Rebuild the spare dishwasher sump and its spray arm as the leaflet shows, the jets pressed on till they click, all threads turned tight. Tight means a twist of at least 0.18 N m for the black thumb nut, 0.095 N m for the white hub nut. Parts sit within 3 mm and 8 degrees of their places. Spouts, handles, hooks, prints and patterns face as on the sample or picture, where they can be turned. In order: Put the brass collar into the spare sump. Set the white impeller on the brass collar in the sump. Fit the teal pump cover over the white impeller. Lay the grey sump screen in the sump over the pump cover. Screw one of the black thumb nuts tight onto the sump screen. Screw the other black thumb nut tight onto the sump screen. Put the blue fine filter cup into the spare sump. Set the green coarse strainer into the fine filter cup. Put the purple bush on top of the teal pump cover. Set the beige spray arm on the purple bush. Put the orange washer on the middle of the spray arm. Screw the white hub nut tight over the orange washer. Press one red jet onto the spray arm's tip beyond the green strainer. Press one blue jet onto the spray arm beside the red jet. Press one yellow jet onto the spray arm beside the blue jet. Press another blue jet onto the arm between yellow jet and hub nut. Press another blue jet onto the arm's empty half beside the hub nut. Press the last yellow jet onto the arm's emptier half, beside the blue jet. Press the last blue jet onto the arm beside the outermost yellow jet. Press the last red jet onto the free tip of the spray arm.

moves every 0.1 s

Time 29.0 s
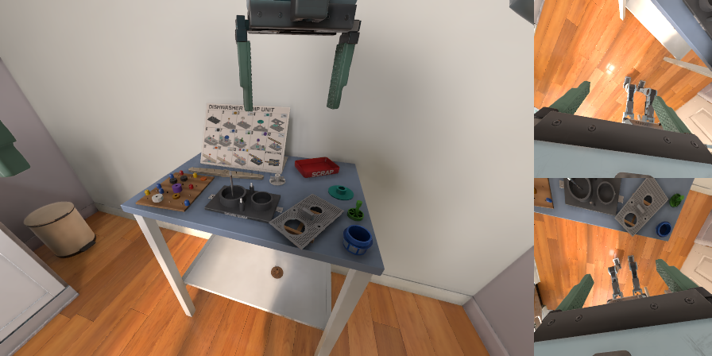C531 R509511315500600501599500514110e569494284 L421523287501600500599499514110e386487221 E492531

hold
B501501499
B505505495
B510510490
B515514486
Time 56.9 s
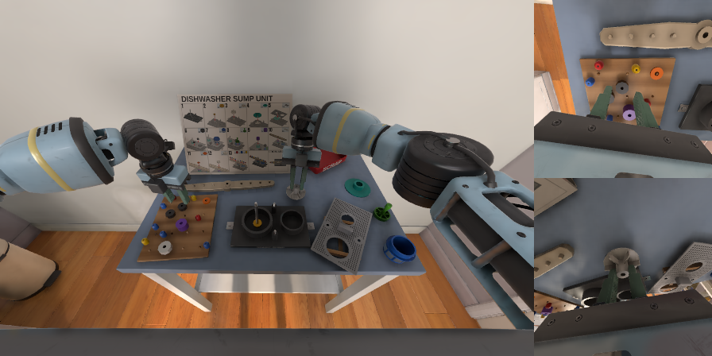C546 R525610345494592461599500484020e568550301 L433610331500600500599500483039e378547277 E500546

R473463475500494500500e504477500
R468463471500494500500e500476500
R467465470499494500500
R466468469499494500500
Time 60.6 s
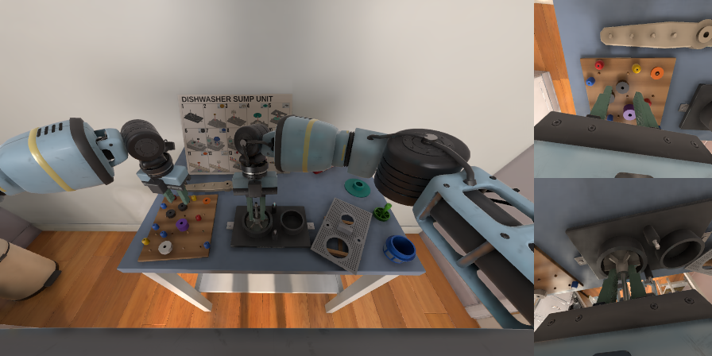C546 R493610317502592460600499504020e559549301 L433611331500600500599500483039e378547277 E500546

hold
hold
R500501500500500500510
R500501500500500500509
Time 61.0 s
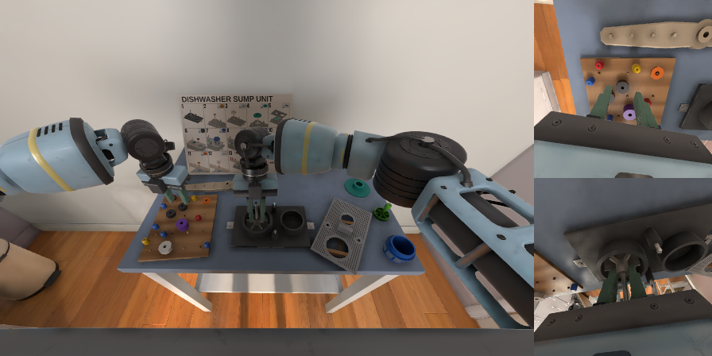C546 R493611317502592460600500504020e559550301 L433611331500600500599500483039e378547277 E500546

hold
hold
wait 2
R501487501
R501473501
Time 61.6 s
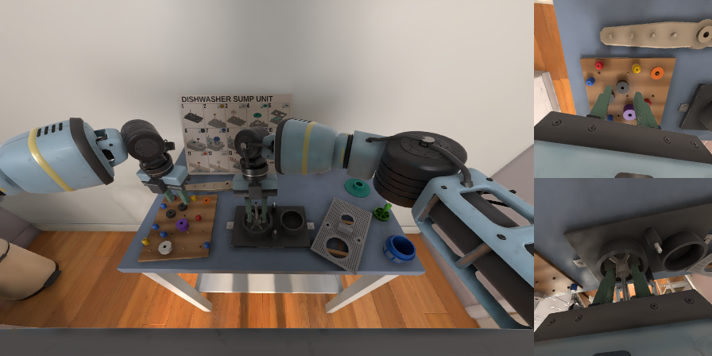C546 R493611317502592460600500504029e559549301 L433611331500600500599500483039e378547277 E500546

R500459501
R502455501500500500519e503473500
R516462507502500500500
R532476514505500500500
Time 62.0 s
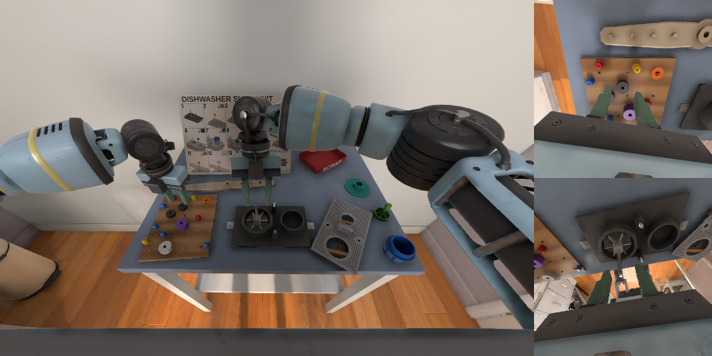C546 R496592318502592461600499504048e563538301 L433611331500600500599500483039e378547277 E500546

R542491518506500500500
R546501519506500500500
R546507520506500500500
R545509520506500500500
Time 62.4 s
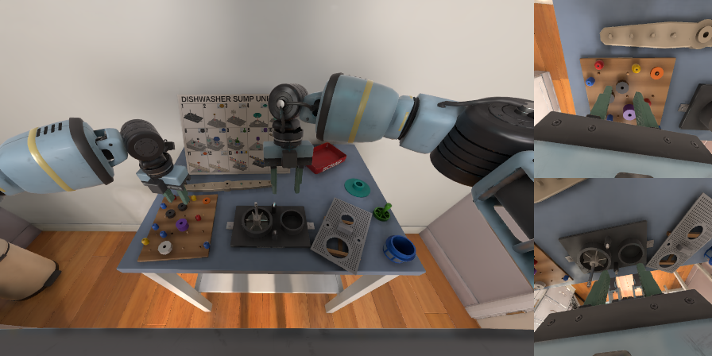C546 R515591326501595470600500504048e579536300 L433611331500600500599500483039e378547277 E500546

R545510519506500500500e533500492
R546510519506500500500e531498491
R546510520506500500500
R545511520506500500500
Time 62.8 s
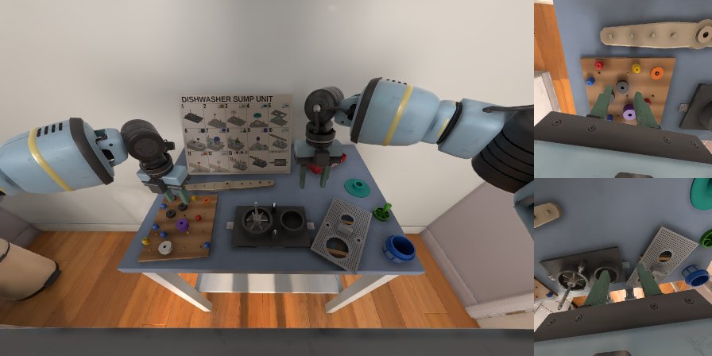C546 R535596335501598479600500504048e593537296 L433611332500600500599500483039e378547277 E500546

R545511519506500500500
R545510519506500500500
R545510519506500500500
R545511519506500500500
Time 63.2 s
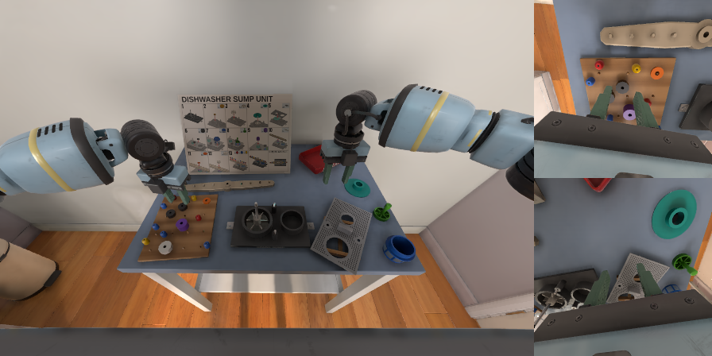C546 R552599342501599486600500503048e604539291 L433611331500600500599500483039e378547277 E500546

R546510520506500500500
R546510520506500500500
R544511519506500500500e515503490
R540513517506500500500
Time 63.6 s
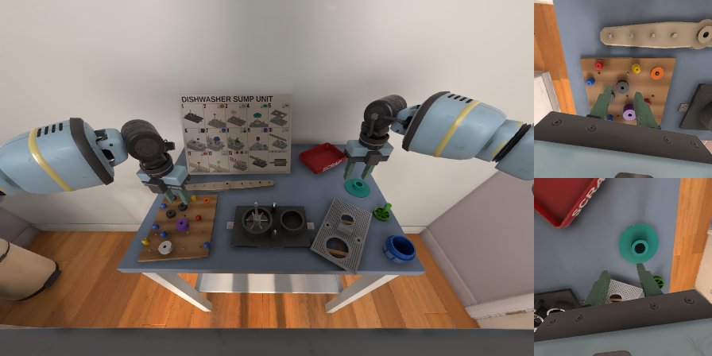C546 R575605351500600496600500504048e611541286 L433611331500600500599500483039e378547277 E500546

R527515512504500500500
R513516505502500500500
R503510502
R500504500
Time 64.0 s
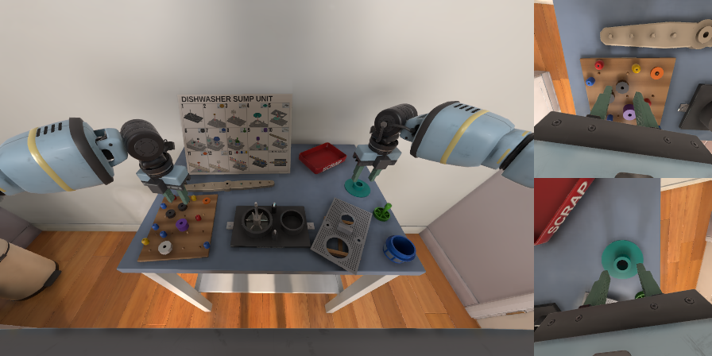C546 R582610354500600500600500504048e613544285 L433611331500600500599500483039e378547277 E500546

hold
R500500500
hold
hold
hold
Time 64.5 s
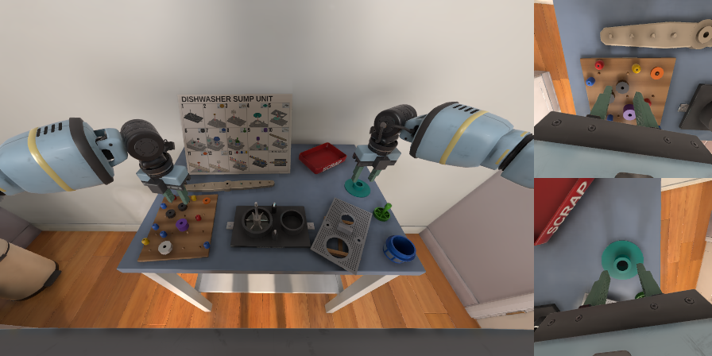C546 R582610354500600500600500504048e613544285 L433611331500600500599500483039e378547277 E500546

R500509501
R500518501
R500521501
R500517501501500500500
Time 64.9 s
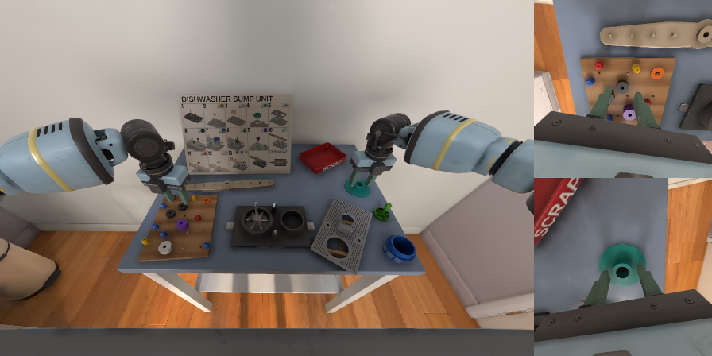C546 R582617355500600500600500504048e612547285 L433611331500600500599500483039e378547277 E500546

R500510500
hold
hold
hold
R500500500500500500479
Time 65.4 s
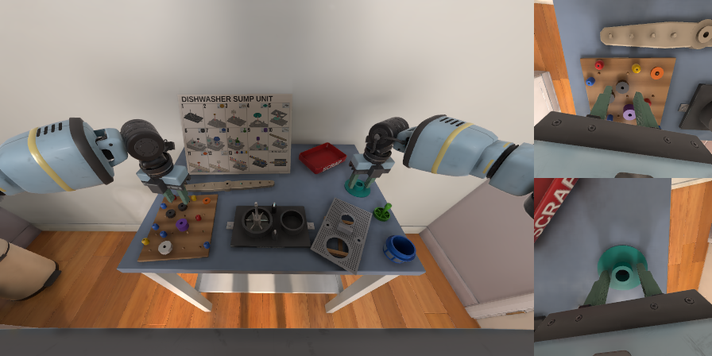C546 R582619355500600501600500504047e612548285 L433611331500600500599500483039e378547277 E500546

hold
hold
hold
hold
R500500500500500500493
R500500500500500500504
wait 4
R497487499
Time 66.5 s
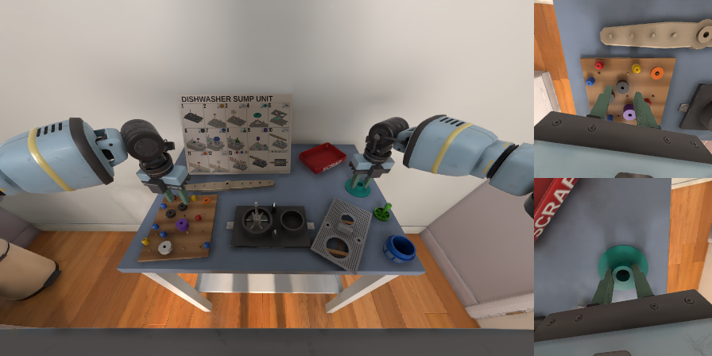C546 R582619355500600501600500504032e612548285 L433611331500600500599500483039e378547277 E500546

R492475497
R478471491
R464475484
R456479481e493486505
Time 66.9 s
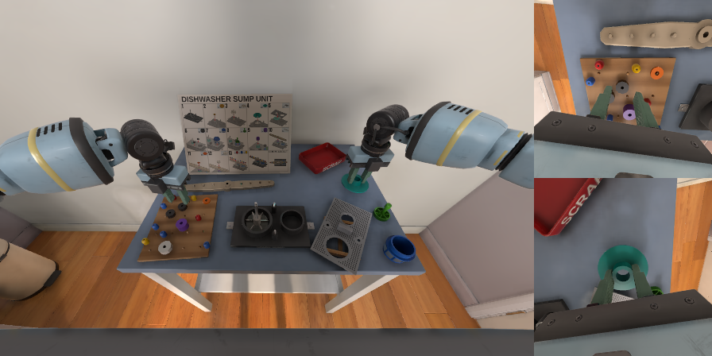C546 R573608351501600501600499504032e613543285 L433611331500600500599500483039e378547277 E500546

R454482481e490486506
R453484480
R453485480
R453485480
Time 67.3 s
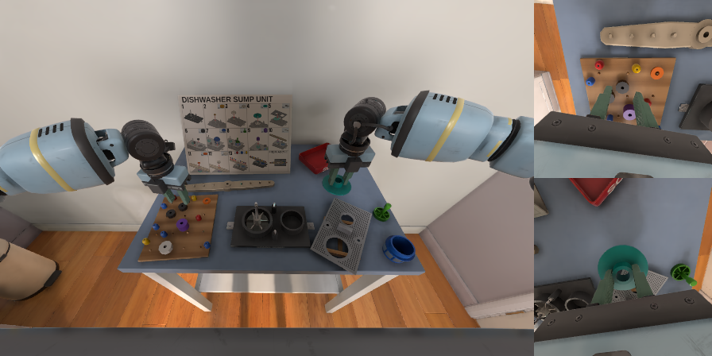C546 R556602344501600501600499504032e608539289 L433611332500600500599500483039e378547278 E500546

R453485480
R453485480
R453485480e476490511
R453485480e473489511
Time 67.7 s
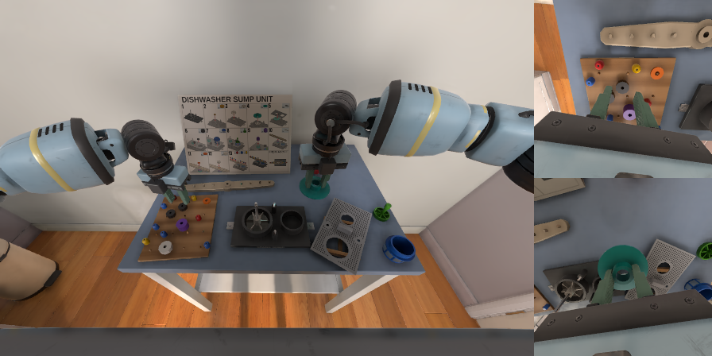C546 R533595334501600501600499504032e598535293 L433611331500600500599500483039e378547277 E500546

R453485481e469489511
R453484480e467489510
R454486480e465490509
R453488480
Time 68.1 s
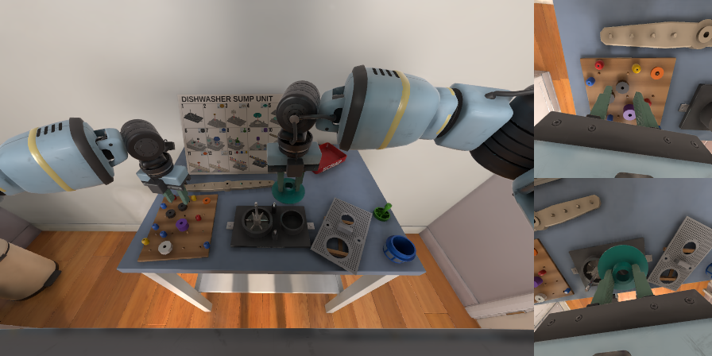C546 R512588325501600501600499504032e584530298 L433611331500600500599500483039e378547277 E500546

R454491481
R460505483
R469520487
R483535492
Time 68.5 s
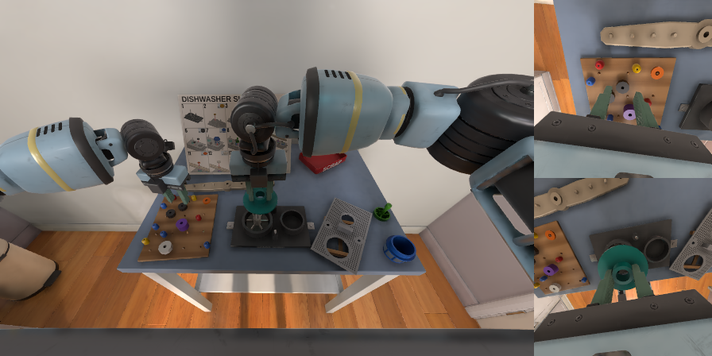C546 R495590318501600501600499504032e570531300 L433611331500600500599500483039e378547277 E500546

R495542497
R500537499
R501525500
R500512500
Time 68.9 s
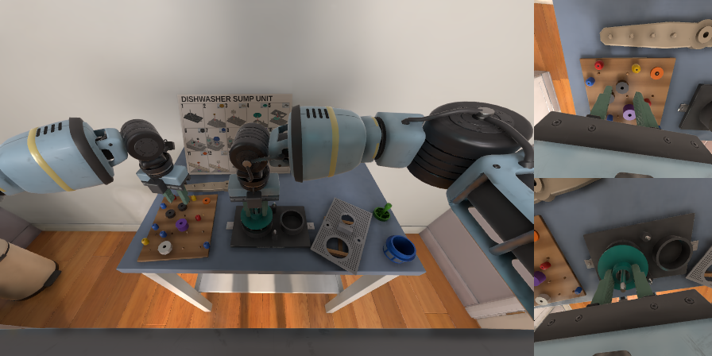C546 R493604317501600501600499504032e568539301 L433611331500600500599500483039e378547277 E500546

hold
hold
hold
hold
R502501501500500508500e516502499
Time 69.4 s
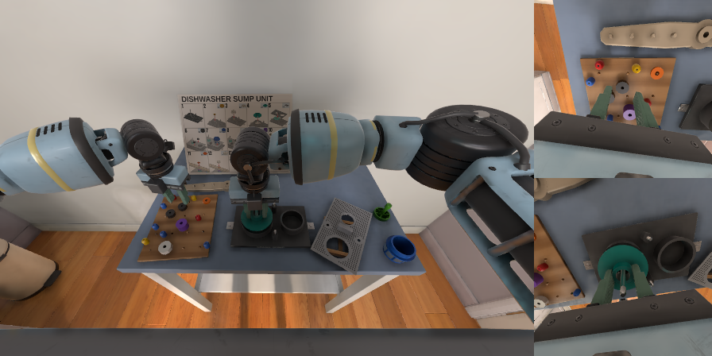C546 R493606317499600501600501504032e568539301 L433611331500600500599500483039e378547277 E500546

R503503501500501515500
R503504501499501512500
R500503500500500505500
R497502500500499500500
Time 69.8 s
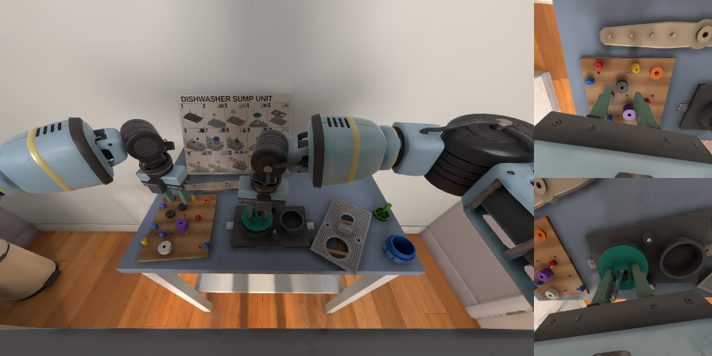C546 R494607317485599501599515503032e576542300 L433610331500600500599500483039e378547277 E500546

R496502500500500496500
R498503500500500490500
R500504500501500487500
R500505500501500491500
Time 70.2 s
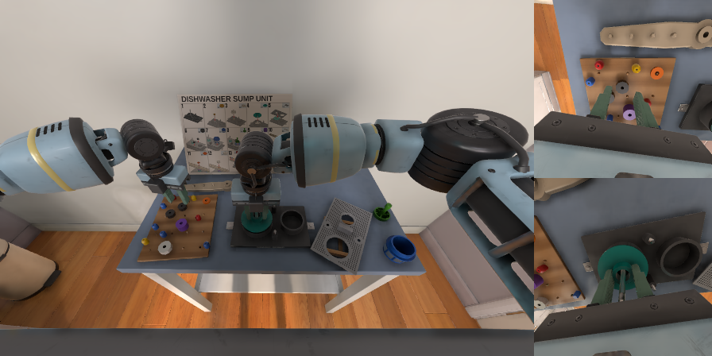C546 R493609317499600501600501503032e569541301 L433611331500600500599500483039e378547277 E500546

R500505500
R501504500
hold
hold
hold
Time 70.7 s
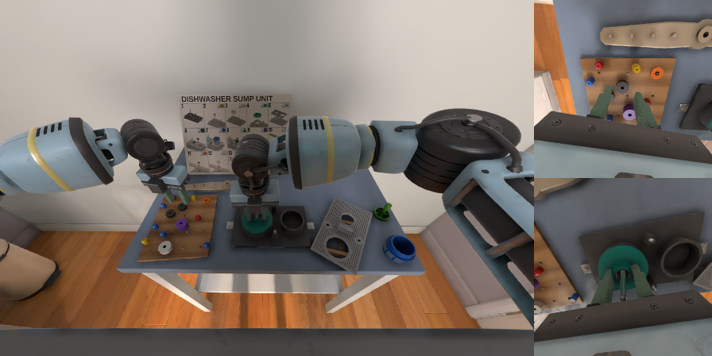C546 R493610317500600501600499503032e567541301 L433610331500600500599500483039e378547277 E500546

R500501500500500500510
hold
hold
hold
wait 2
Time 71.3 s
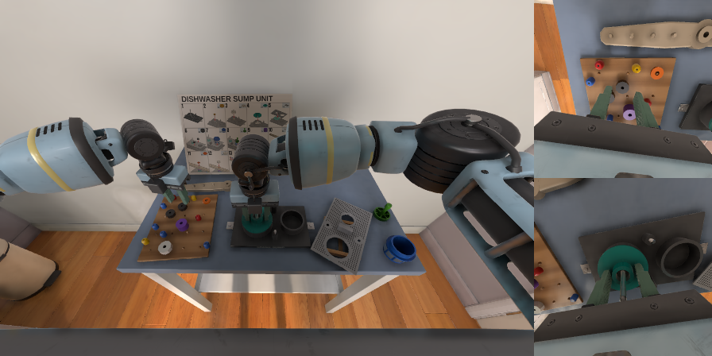C546 R493610317501600501600499503042e567541301 L433610331500600500599500483039e378547277 E500546

R500493500
R500485501
R500475501
R501470500
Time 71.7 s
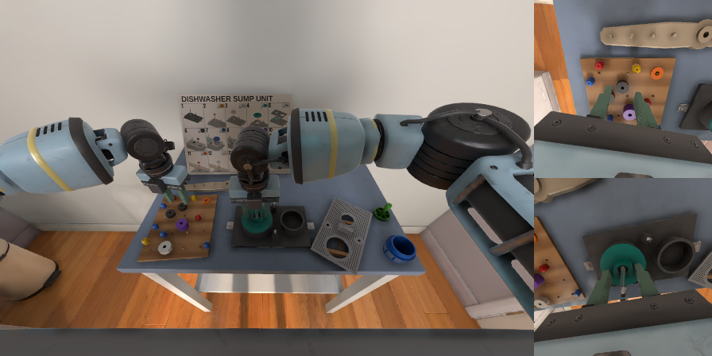C546 R493604318500600501600500503042e568538301 L433610331500600500599500483039e378547277 E500546

R500470500
R500475500500503500500
R500485500500522500500e499487498
R500495500499543499500e498489498
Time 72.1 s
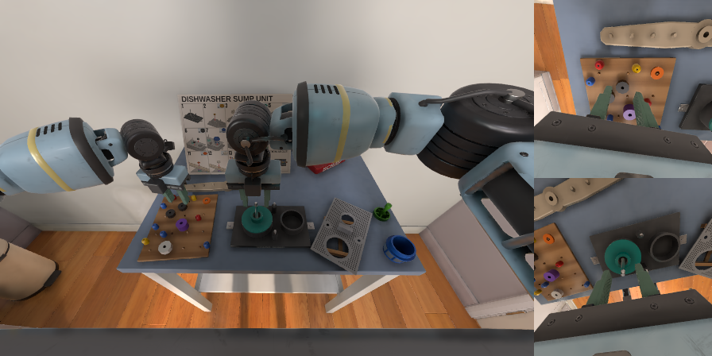C546 R494594318500600502599500490042e568532300 L433611331500600500599500483039e378547277 E500546

R500500500499553499500
R500501500500555499500
R500500500500555500500
R501500500500552500500
